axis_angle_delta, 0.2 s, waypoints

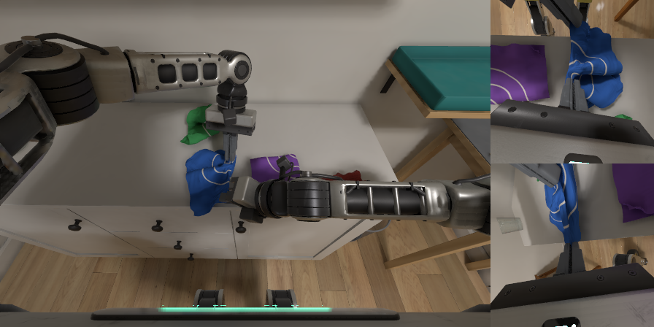R 320 44 860, 33 68 -66, -2 -69 -72, 3. L 437 40 871, -38 7 -92, 23 97 -2, 2. Base. Head 0 54. Camera 113 0 1286, 58 0 -81, 0 -100 0

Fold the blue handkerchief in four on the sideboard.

right position: -0.3 -1.9 -1.2; rotation: 1.00 -0.01 -0.03 1.5; gripper: 0.0
left position: -0.1 -1.9 -1.2; rotation: 0.67 -0.75 -0.01 1.2; gripper: 0.3
